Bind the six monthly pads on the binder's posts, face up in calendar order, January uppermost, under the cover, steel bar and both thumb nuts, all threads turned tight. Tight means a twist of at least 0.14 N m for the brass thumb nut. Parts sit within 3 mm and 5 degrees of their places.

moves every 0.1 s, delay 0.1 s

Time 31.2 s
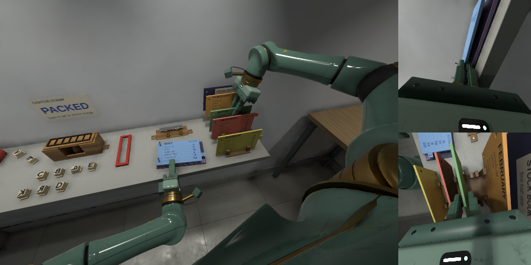C546 R535593371471596494478500597018e601537323 L473621331487500599499600500004e423593243 E467546

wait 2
R500499500500500500482 L500497500500500500510
L500495499500500500508
L499495499
hold
L500499500
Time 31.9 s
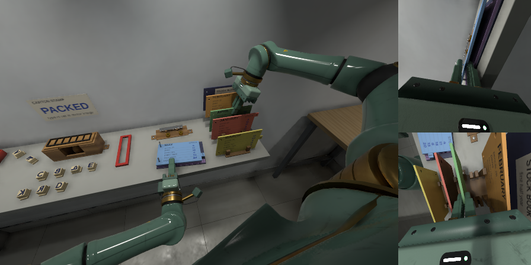C546 R535592371471596493478500597004e601537323 L473620331487500599499600499012e422593243 E467546

hold
hold
hold
R500492499 L505499494
R499484499 L509498487
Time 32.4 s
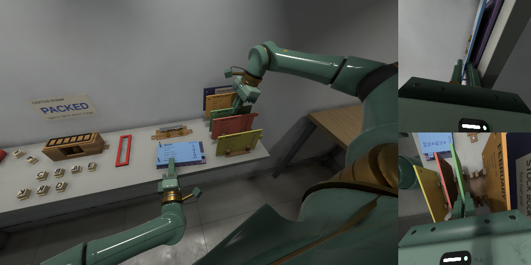C546 R536592371471596493478500597004e601537323 L473620331487500599499600499013e423593243 E467546

R495474497499500500500 L512498482
R490467496497500500500 L513498481501500500500
R482462494494500499500 L511495484504500501500
R475458492492500499500 L507491487508500502500
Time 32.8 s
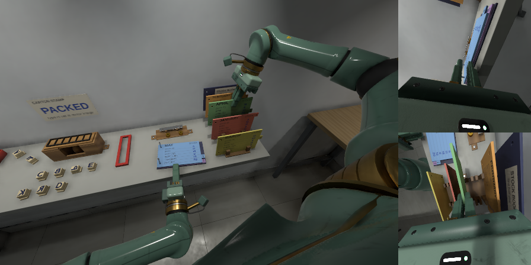C546 R532580370471595491478503597004e600535324 L478619324487499599499600501012e424596240 E467546

R472458490492501499500 L503488490511500503500
R471461489491501500500 L501485492513500504500
R470470486489500500500 L500483493516500504500
R469480482487500499500 L498481495517501504500e501500501
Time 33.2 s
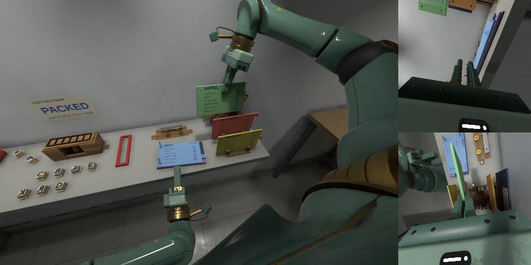C546 R520563366472593478479516596004e590529330 L479613320487482598494598517012e425598238 E467546

R468493478485501499500 L497480495517501505500e500498503
R466503475482501499500 L497480495518500505500e502499503
R466513472481501500500 L498481495518500505500
R465519469480501500500 L497481495517501505500
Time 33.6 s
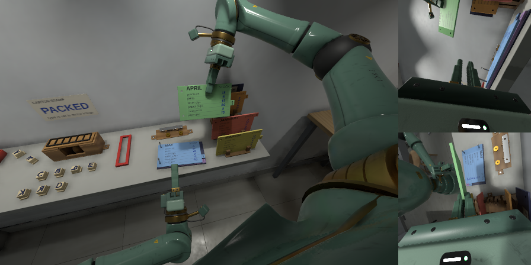C546 R506562356473586457480539590004e578528336 L479605318491457590487590542012e426598238 E467546

R465522468479501499500 L498481495517501504500
R466522469479502499500 L498481497515500504500
R471519473482502499500 L498480502512500503500
R478514480487501500500e482515503 L498480507509500502500
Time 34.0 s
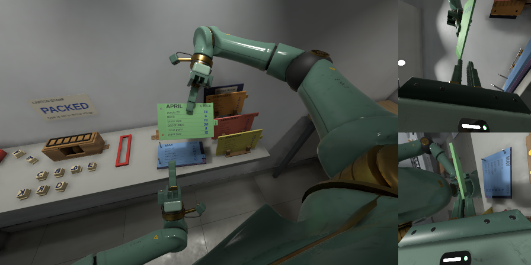C546 R491571343473569433483565574004e567536339 L478597316495437577482577562012e427598239 E467546

R487507489493501500500e491506501 L499481512505500502500
R496502496 L499482515502500501500
R500500499499500501500 L500484515
L500486513
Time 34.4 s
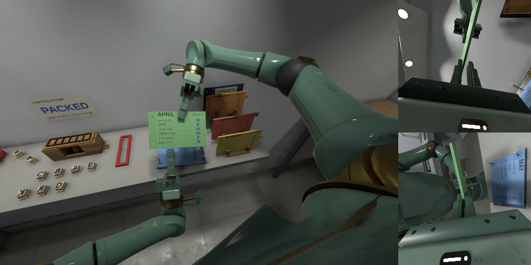C546 R486574339473563427483571568004e562540340 L477589322497432573481572567012e427595244 E467546

R501500500500500500500 L500492507
hold
R500499499
R500499499
hold
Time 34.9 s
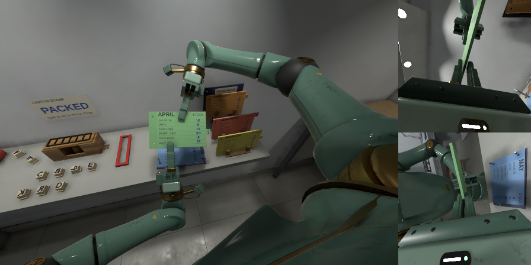C546 R486574339473563427483572568004e562540340 L477586325496432573481572567012e427593246 E467546

hold
L500500500500500500488
hold
hold
hold
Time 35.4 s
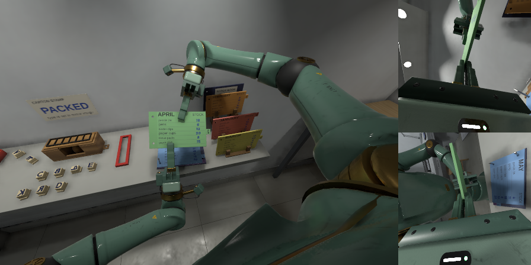C546 R486574339473563427483571568004e562540340 L477586325497432573481572567004e427593246 E467546

hold
R500499499500500500514
hold
L500499499
hold
R501497502 L500501498
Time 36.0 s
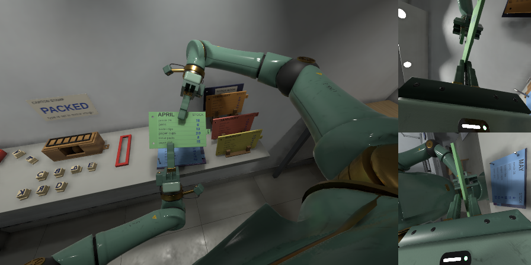C546 R486574339473563427483571568018e562540340 L477586325496432573481572566004e427593246 E467546

R503493508 L500503495e500500500
R508490512501499500500 L500506493499500500500
R515491514504499500500 L500509493498500499500
R525498511509500501500 L500511496494500498500
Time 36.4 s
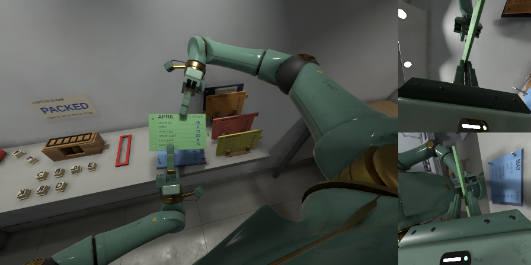C546 R488571342473563427483571568018e561538340 L477588323497432574481573566004e427593245 E467546

R538509506516499501500 L499511501489499497500
R547517502520499501500 L499512505486499496500
R550520500522499501500 L498512508484500496500
R550520500522499501500 L497512509482500495500e491495501
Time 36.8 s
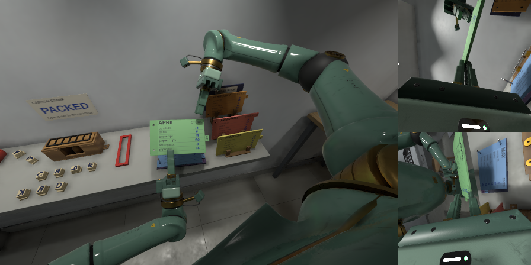C546 R503574346472577442482555582018e577536336 L476593324493444583484582554004e425594243 E467546

R550519501522498501500 L497513509482499495500e492494502
R550519501522498501500 L497513508482499495500
R550519500522499501500 L497513508482500495500
R546520500520499501500 L497513508483500495500
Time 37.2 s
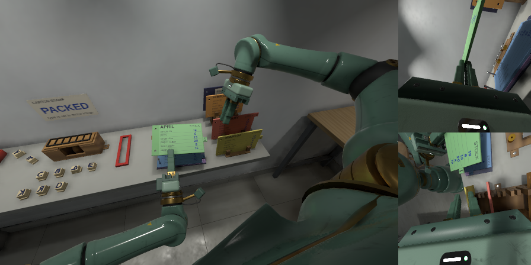C546 R525583346472591470479524595018e601537323 L475599328488469594490595530004e422592243 E467546

R537522500516499500500 L498513507484499496500
R524525501511499500500 L498514506486499496500
R510527501 L498515504489500497500
R502524500 L498515503493500498500
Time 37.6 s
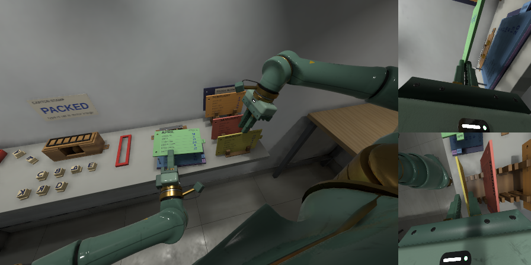C546 R541593346471595493478500597018e615536308 L474605331486493599496600506004e420591244 E467546

R499519499 L499514501e502499502
R500512499 L500510500e502500502
L501504500500500500500
R500501500
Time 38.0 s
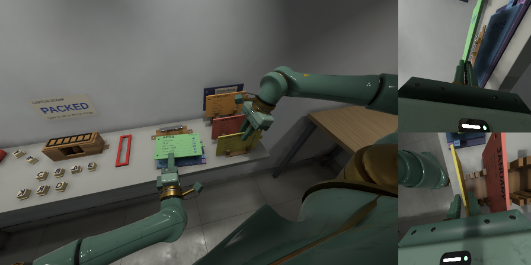C546 R541602346471595494477500597018e615537308 L473611332486500599498600500004e421591244 E467546

L500499499
hold
hold
hold
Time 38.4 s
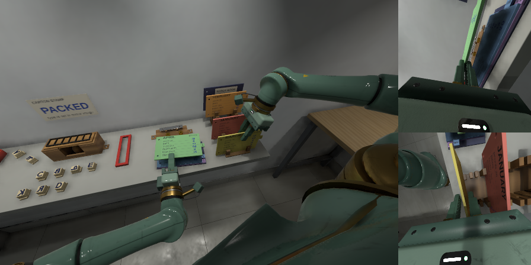C546 R541602346471596494477500597018e615537308 L473611332486500599498600499004e421591244 E467546

L500500499
R501499499 L500502499
L500504499500499500500
L500504499
L500504500
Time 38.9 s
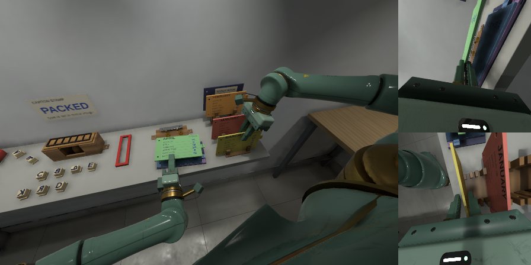C546 R541602346471596494478500597018e615537308 L473613331485501599498600499004e421592244 E467546

L499505500
L500505500
L500504499
L500504499
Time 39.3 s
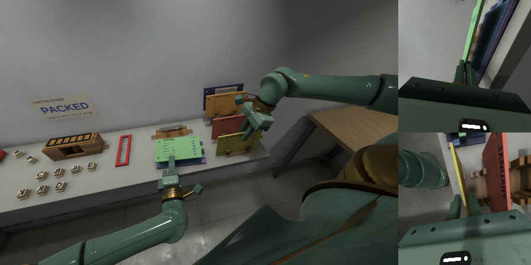C546 R541602346471596494478500597018e615537308 L473615332485500599498600499004e422592244 E467546

L499505499
L500505500
L500505500
L500504500
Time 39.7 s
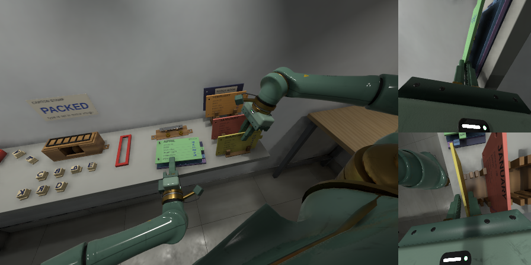C546 R541602346471596494478500597018e615537308 L473617331485500599498600499004e423593243 E467546

L500504499
L500504499
L500504500
L500504500
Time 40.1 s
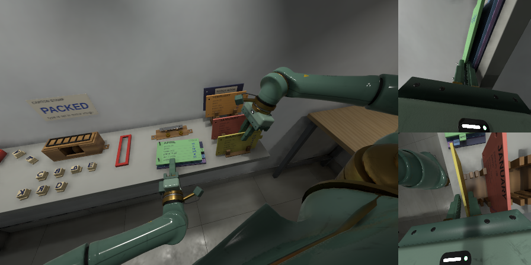C546 R541602346471596494478500597018e615537308 L473619331485500599498600499004e424594243 E467546

hold
L500500500
hold
hold
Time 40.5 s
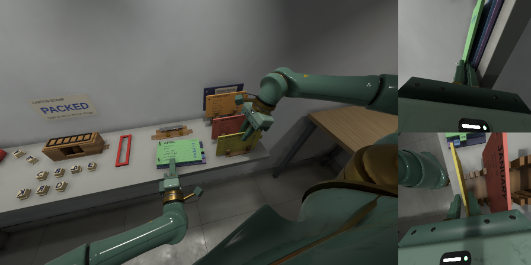C546 R541602346471596494478500597018e615537308 L473620332485500599498600499004e424594243 E467546

hold
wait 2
R500500500500500500482 L500497499500500500510
L500495499500500500508
hold
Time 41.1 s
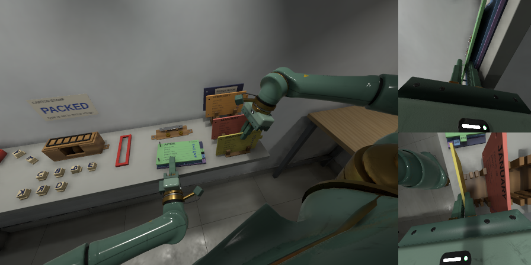C546 R541602346471596494478500597004e615537308 L473618332485500599498600500014e424594243 E467546

L500499500
hold
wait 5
R499500500
hold
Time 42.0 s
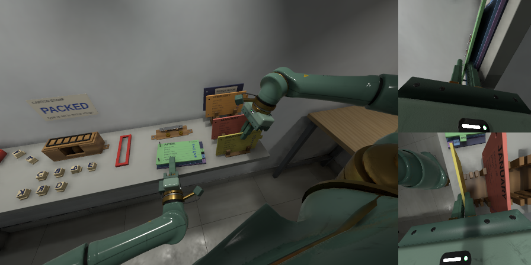C546 R541602346471596494478500597004e615537308 L473618331485500599498600499013e423594243 E467546

hold
hold
R500493499 L504499493
R499484499 L509498487
R493474497496501500500 L514498481
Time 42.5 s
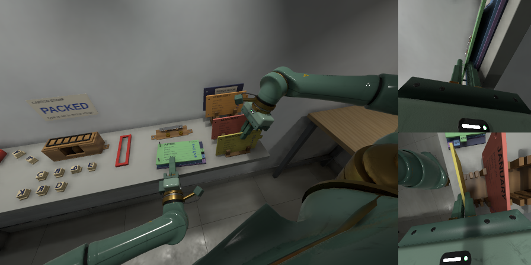C546 R541601346471596494478500597004e615537308 L474618330485500599498600499013e423594242 E467546

R485469494491501499500 L516498478502500500500
R473468490484501499500 L512494481506500501500
R462469489480501499500 L506487485512501503500e503504496
R453476491479501499500 L500482490517501505500
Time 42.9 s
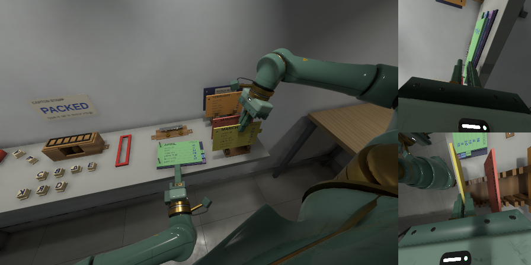C546 R535589344472594482479512597004e610537314 L480617322485497599497600503012e426598238 E467546

R448482494479501499500 L496479494520501505500
R446486495479501499500 L496477494521501506500
R446487495479501499500 L496477493522501506500
R446487495480501500500e446503524 L496477493522501506500
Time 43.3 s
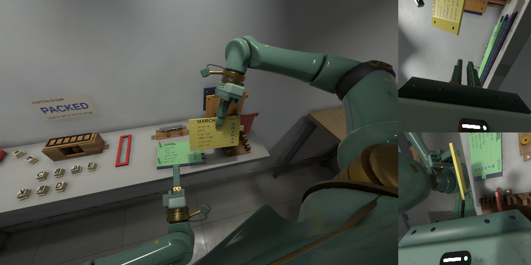C546 R513580341473584453481543588004e590539331 L479608319489469594490595530012e426599237 E467546

R448487496481502500500 L496477493522501506500
R456489496483502499500 L496477495521501505500e503496508
R466492497487501499500 L496477499518501504500
R481496499493501500500 L498475509511500503500
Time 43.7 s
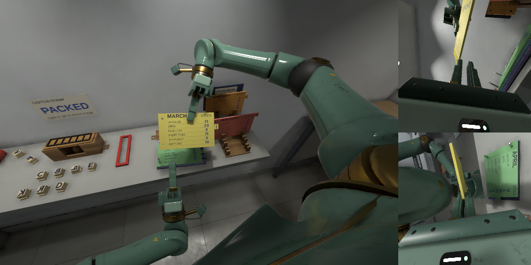C546 R491575340473567431483567572004e567540339 L478598316494440580483579559012e427598239 E467546

L499475518505500502500
R501499499500500501500 L500479520
L500484516500500500500
L499491509
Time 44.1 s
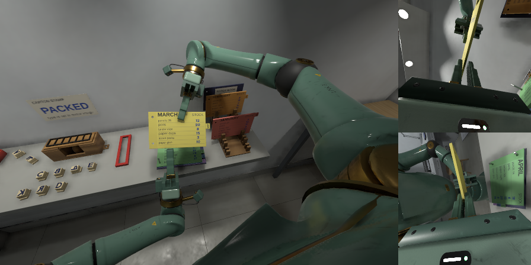C546 R486574339473563427483571568004e561541340 L477588323497431573481572567012e427594245 E467546

hold
hold
L501499499
hold
hold
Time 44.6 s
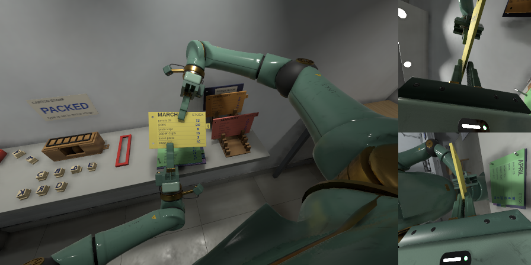C546 R486574339473563427483571568004e562541340 L477586325497432573481572567012e427592246 E467546

hold
L500500499500500500488
hold
L500500500
hold
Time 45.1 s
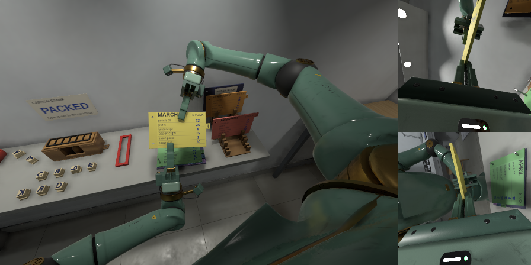C546 R486574339473563427483572568004e562541340 L477586325497432573481572567004e427592246 E467546

hold
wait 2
R500500499500500500514
hold
hold
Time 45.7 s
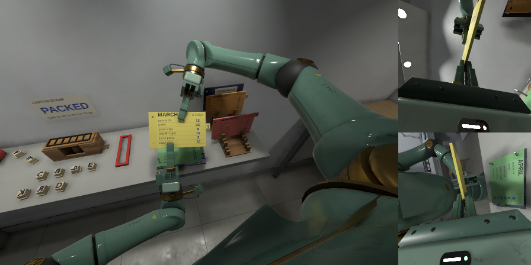C546 R486574339473563427483571568019e562541340 L477586325497432573481572567004e427592246 E467546

hold
R502497503 L500500498
R503493508 L500502497
R509491515503500500500 L500504496
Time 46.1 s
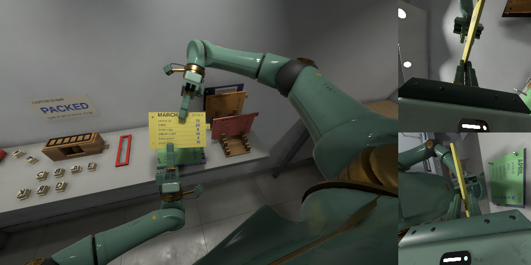C546 R487573341473563427483571568018e562541340 L477587325497432573481572566004e427593246 E467546

R518492523507500500500 L500506496498499499500
R527495530513499501500 L499508499493499498500
R534500535518498501500 L499510502489500497500e493498498
R538503538521499501500 L498512505486500496500e492497499
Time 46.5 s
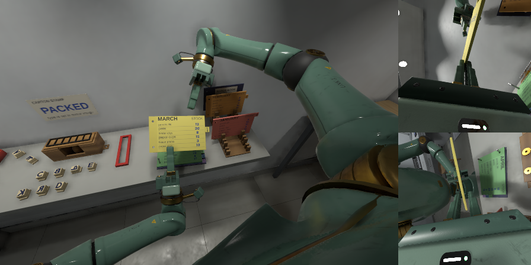C546 R496571352472572437482561577018e564536340 L476590324494437578482577561004e426594244 E467546

R540503539521499501500 L497513507484499496500e492498498
R540503540521499501500 L497513507482499495500e492498498
R539503540522498501500 L498514506482499495500
R539503539522498500500 L498514506483500495500
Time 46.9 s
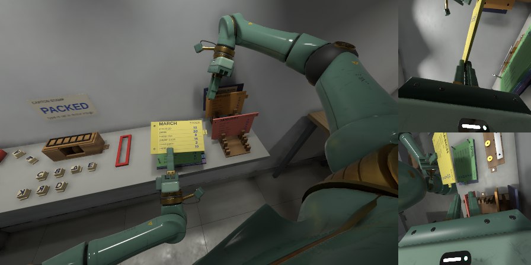C546 R513572369472588461480534592018e575532337 L475596327490459591487591539004e423593243 E467546

R540502540522499500500 L497515506483500495500
R535505535519499501500 L497514506483499495500
R526511527515499501500 L498514505483499495500
R516518517510500500500 L498515504485500496500e496496503
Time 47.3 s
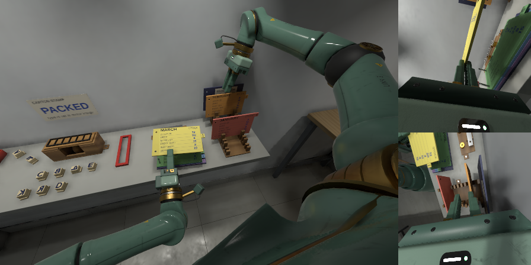C546 R529575385471595488478506597018e585531333 L474603330486485598494599514004e421592243 E467546

R506523507505500500500 L498516503489500497500e498496504
R501522501 L499516502493500498500
R500518499 L500514500
R500511499 L500510499
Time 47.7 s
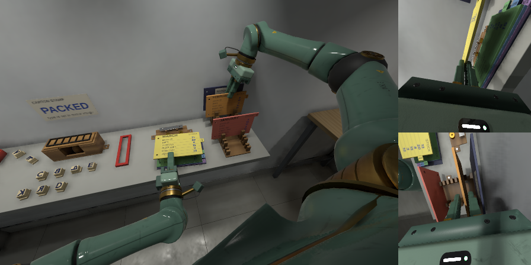C546 R532584388471596494478500597018e588534332 L473610331486500599498600499004e420591244 E467546

R500505499
hold
hold
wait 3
L500500500
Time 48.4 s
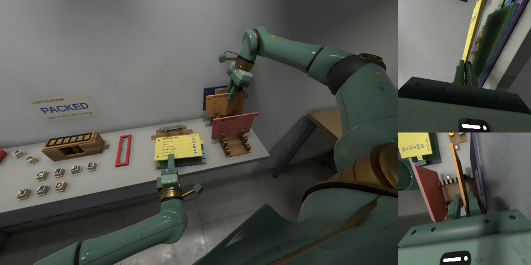C546 R532586388471596494478500597018e588536331 L473612331486500599498600499004e421592243 E467546

L500501501500499500500
R500499500 L500503501
L500504500
L500504500
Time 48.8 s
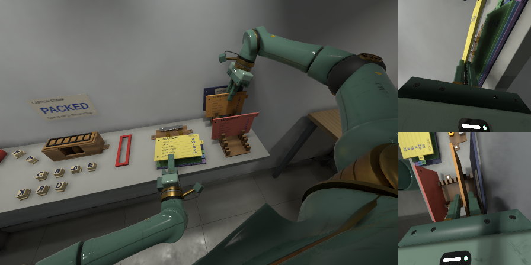C546 R532586388471596494478500597018e588536332 L473613331485501599498600499004e421592243 E467546

L500504500
R500499499 L500505499
L500505499
L500505499
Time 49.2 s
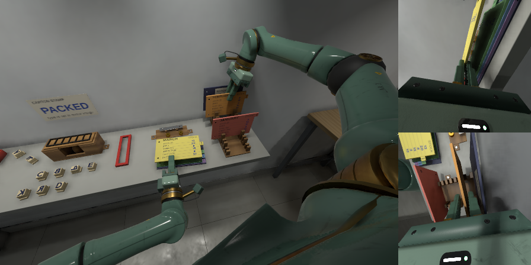C546 R532586388471596494478500597018e588536332 L473615331485500599498600499004e422593243 E467546

L500504499
L500505500
L500506500
L500499500
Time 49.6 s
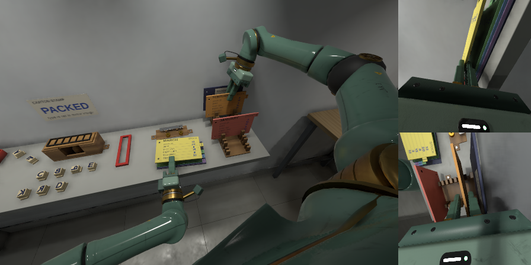C546 R532586388471596494478499597018e588536332 L473616332485499599497600500005e423593243 E467546

hold
L500499499500500499500
L500499499
hold
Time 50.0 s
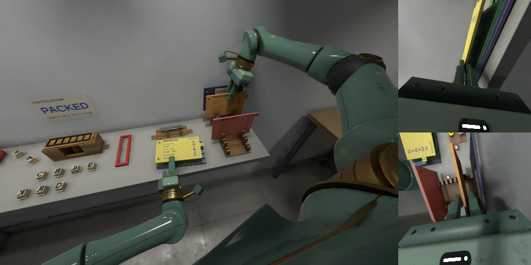C546 R532586388471596494478500597018e588536331 L473616331485500599498600500004e423593243 E467546

hold
L500500500
L500502500500500499500
L500504499
L500504499
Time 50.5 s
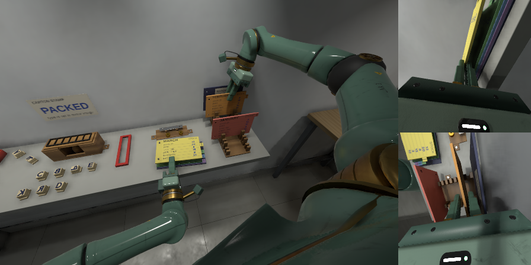C546 R532586388471596494478500597018e588536332 L473617332485500599499600499004e423594243 E467546

L500504500
L500504500
L500503499
L500502499
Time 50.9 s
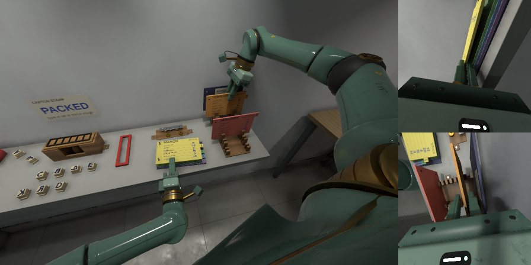C546 R532586388471596494478500597018e588536332 L473618332485500599499600500004e424594242 E467546

hold
L500500499
hold
hold
hold
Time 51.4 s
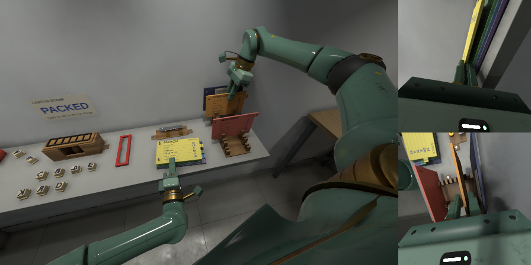C546 R532586388471596494478500597018e588536332 L473618332485500599499600500004e423594242 E467546

hold
hold
R500499500500500500482 L500497499500500500510
L500495499500500500508
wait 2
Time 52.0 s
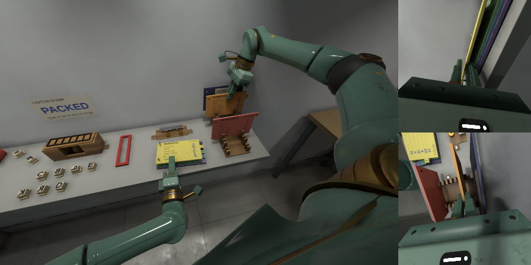C546 R532586388471596494478500597004e588536332 L473617332485500599499600500012e423594242 E467546

hold
hold
R500493499 L504498494
R499484499 L509497487
R495473498 L512497483
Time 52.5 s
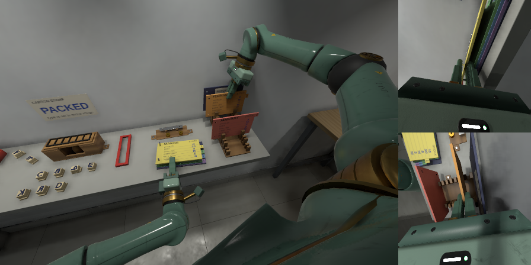C546 R532584388471596494478500597004e588535331 L474617330485500599499600499013e423594242 E467546

R489466496 L512498483
R481460495 L511497485503500501500
R474457493 L508494487506500501500
R471458491499500500500 L505491489509500502500e503503497
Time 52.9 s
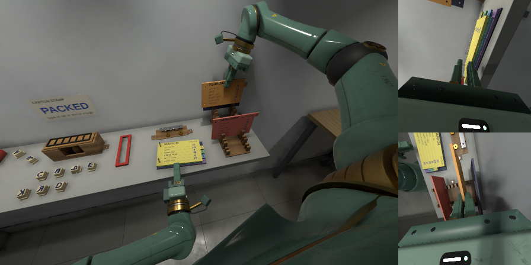C546 R526569386471596494478500597004e585530333 L479616323485498599498600502012e425598238 E467546

R471462489498500500500 L502488491511500503500
R472472484495500500500 L499486494513500504500
R473482479492500499500 L497485495515501505500
R475496473487501499500 L497484496516501505500
